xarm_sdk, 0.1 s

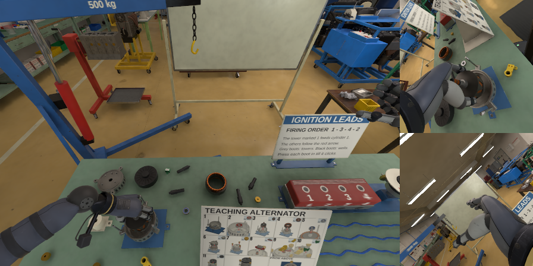R 420 -405 1401, 77 63 6, 60 -76 25, 96, tips 15 -12 123, 21 106 124, 4 106 125, -13 107 122, -28 104 102. L 324 237 945, 0 9 -100, -16 98 9, 73, tips 16 -10 125, 24 -98 126, 6 -98 125, -10 -42 56, -22 -41 51. Base. Camera 132 -1 1604, 69 -2 -72, -3 -100 0
right.set_servo_cartesian([420.0, -405.5, 1401.3, 76.0, -74.8, 142.8])
right.set_gripper_position(850)
right.move_thumb(14.9, -12.0, 123.1)
right.move_index(21.1, 105.6, 124.2)
right.move_middle(3.9, 106.3, 125.3)
right.move_ring(-12.6, 106.7, 121.6)
right.move_little(-28.2, 104.4, 102.2)
left.set_servo_cartesian([323.7, 237.1, 944.7, 174.8, 1.0, -170.8])
left.set_gripper_position(645)
left.move_thumb(15.6, -10.1, 124.7)
left.move_index(24.2, -97.8, 126.0)
left.move_middle(5.7, -98.1, 125.4)
left.move_ring(-10.1, -42.1, 56.2)
left.move_little(-21.8, -41.5, 51.3)
base.move(0.0, 0.0, 0.0)

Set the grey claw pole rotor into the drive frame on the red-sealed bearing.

right.set_servo_cartesian([418.6, -406.6, 1401.4, 75.6, -74.8, 143.2])
left.set_servo_cartesian([323.8, 236.1, 943.6, 175.0, 1.1, -170.8])
left.set_gripper_position(513)
left.move_thumb(19.3, -58.0, 109.5)
left.move_index(22.1, -73.3, 127.7)
left.move_middle(5.8, -71.6, 122.3)
left.move_ring(-10.6, -41.7, 56.6)
left.move_little(-21.1, -40.6, 52.1)
